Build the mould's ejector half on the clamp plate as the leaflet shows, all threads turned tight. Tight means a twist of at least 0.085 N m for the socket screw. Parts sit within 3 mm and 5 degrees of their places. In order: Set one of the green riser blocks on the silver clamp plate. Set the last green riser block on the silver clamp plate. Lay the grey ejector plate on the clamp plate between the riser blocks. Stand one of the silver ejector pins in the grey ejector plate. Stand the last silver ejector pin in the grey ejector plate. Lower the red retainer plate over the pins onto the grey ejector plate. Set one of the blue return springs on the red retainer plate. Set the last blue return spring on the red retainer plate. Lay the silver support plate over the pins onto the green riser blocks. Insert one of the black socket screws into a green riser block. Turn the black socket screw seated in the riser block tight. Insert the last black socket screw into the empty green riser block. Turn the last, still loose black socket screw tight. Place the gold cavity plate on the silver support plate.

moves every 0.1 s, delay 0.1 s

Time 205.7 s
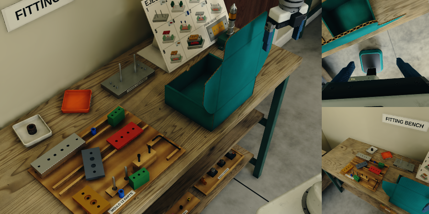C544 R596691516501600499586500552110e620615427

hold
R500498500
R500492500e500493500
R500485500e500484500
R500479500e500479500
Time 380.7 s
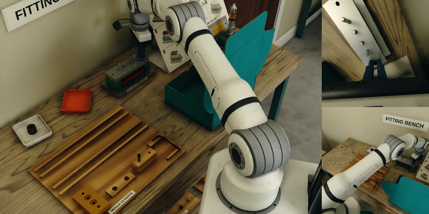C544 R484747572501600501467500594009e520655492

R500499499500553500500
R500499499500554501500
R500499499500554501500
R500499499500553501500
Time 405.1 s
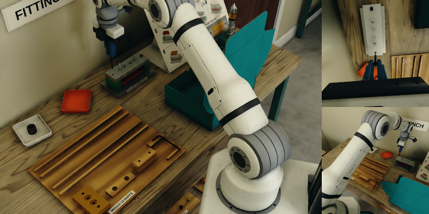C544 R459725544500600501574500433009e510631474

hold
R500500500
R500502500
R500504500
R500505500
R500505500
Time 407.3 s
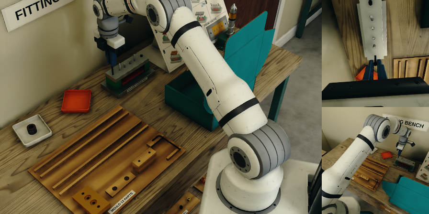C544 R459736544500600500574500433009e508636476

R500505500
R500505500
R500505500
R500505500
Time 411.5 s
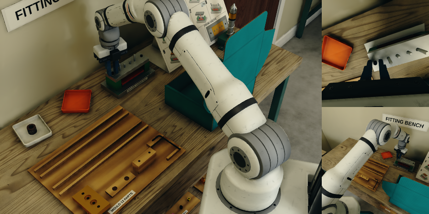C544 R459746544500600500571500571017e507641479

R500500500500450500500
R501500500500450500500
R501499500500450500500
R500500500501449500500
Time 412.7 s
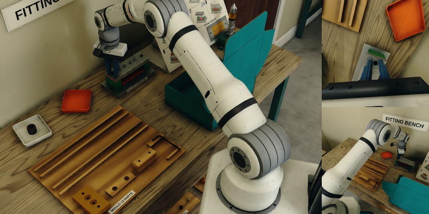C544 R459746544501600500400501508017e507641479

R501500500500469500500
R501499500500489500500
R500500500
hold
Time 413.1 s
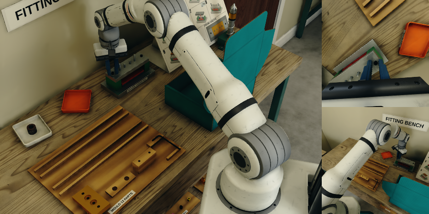C544 R459746544501600500404500471017e507641479

R500500500500500500483
hold
hold
hold
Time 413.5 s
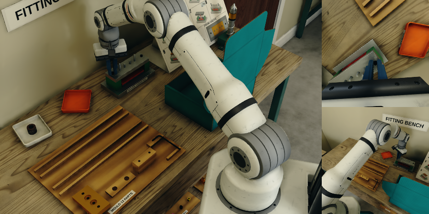C544 R459746544501600500404500471009e507641479

R500500500500503500500
R500500500500520500500
R500500500500541500500
R500500500500551500500
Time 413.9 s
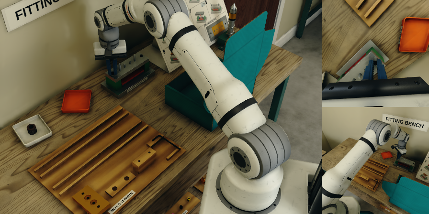C544 R459746544501600500400501502009e507641479

R500500500500553501500
R500500500500554501500
R501500500500554500500
R501500500500553500500
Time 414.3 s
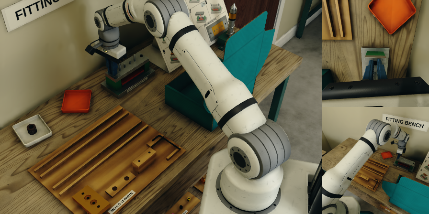C544 R459746544500600500432500574009e507641479

R500500500500553500500
R500500500499554500500
R500500500499554501500
R500500500500554501500
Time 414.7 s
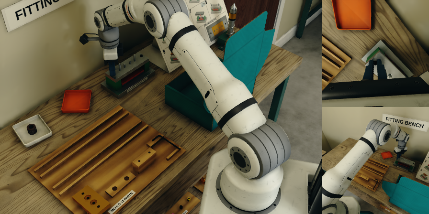C544 R459746544500600500506500600009e507641479

R500500500500554500500
R500499500499553500500
R500499500500553500500
R500499500500554500500
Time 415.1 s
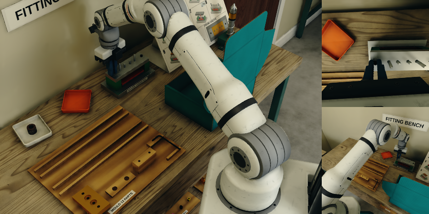C544 R459746544501600500577499564009e507641479

R500499500500554501500
R500499500500554501500
R500499500500554501500
R500499500500553501500
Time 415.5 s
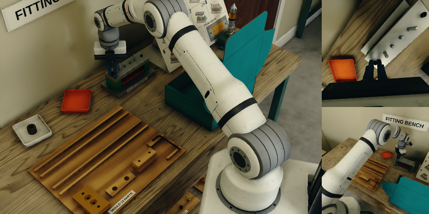C544 R459746544501600500599499488009e507641479

R500499500499553501500
R500499500499554501500
R500499500500554500500
R500499500500554500500
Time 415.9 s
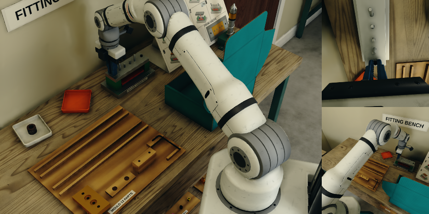C544 R459746544500600500560500420009e507641479

R500499500500554500500
R500499500500553500500
R500499500500553501500
R500499500500554501500
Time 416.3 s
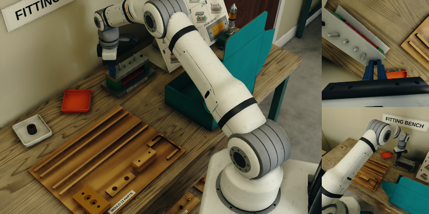C544 R459746544500600500484500401009e507641479

R500499500500551500500
R500499500500533500500
R500499500500513500500
hold
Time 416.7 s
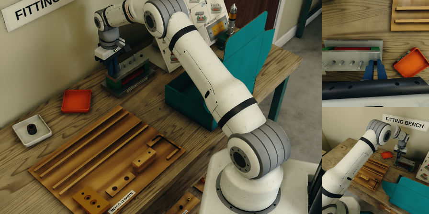C544 R459746544500600500438500421009e507641479

hold
R500499500500500500510
R500499500500500500508
hold
R501500499
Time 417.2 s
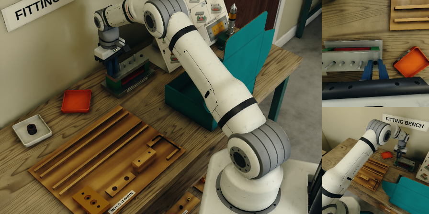C544 R459746544500600500438500422017e507641479

hold
hold
R500501500500497500500
R500501500500479500500
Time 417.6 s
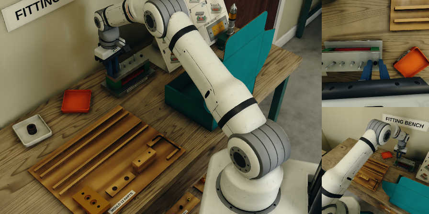C544 R459746544500600500438500421017e507641479

R500500500500459500500
R500499500500449500500
R500499500500447500500
R500500500500446500500
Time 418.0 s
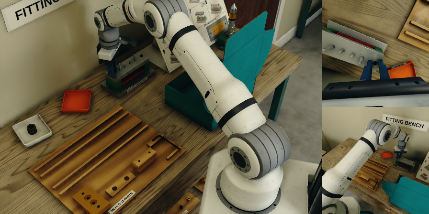C544 R459746544500600500494500400017e507641479

R501500500500446500500
R501500500500446500500
R500500500500446500500
R500500500501447500500
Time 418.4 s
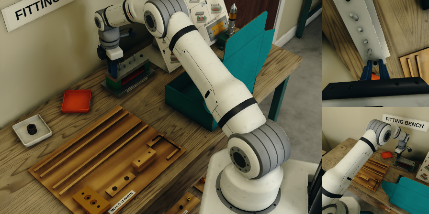C544 R459746544500600500569500428017e507641479

R500500500501447500500
R500499500500446500500
R500500500500446499500
R500500500500446499500
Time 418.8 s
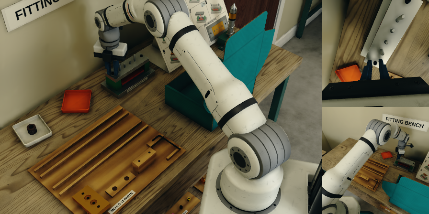C544 R459746544500600500600500500017e507641479

R500500499500446500500
R500499500500447500500
R501499500500447500500
R500500500500446500500
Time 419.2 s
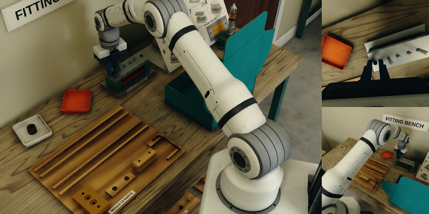C544 R459746544500600500569500572017e507641479

R500500500501446500500
R500500500501446500500
R500499500500447500500
R500500500500447500500
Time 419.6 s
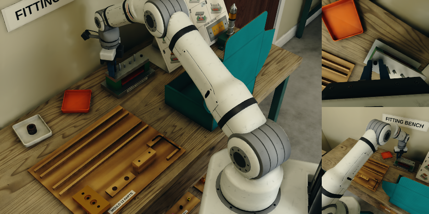C544 R459746544500600500505500600017e507641479

R500500500501446500500
R500500500501446500500
R500499500500446499500
R501500500500447499500
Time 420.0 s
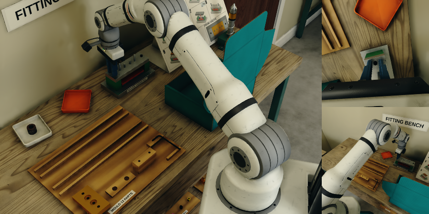C544 R459746544500600500424500565017e507641479

R500500500500447500500
R500500500500446500500
R500500500501449500500
R500500499500467500500
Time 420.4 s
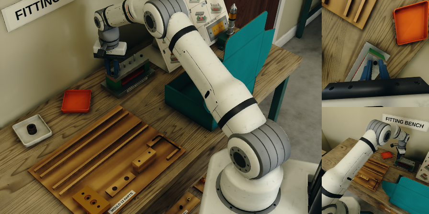C544 R459746544501600500400501500017e507642479

R500499499500487500500
hold
hold
R501500500500501500483
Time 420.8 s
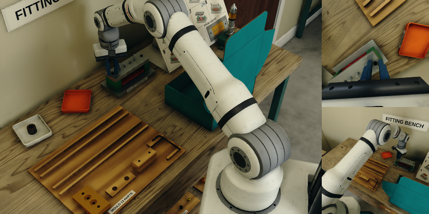C544 R459746544501600500405501470017e507641479

hold
R500499501
hold
hold
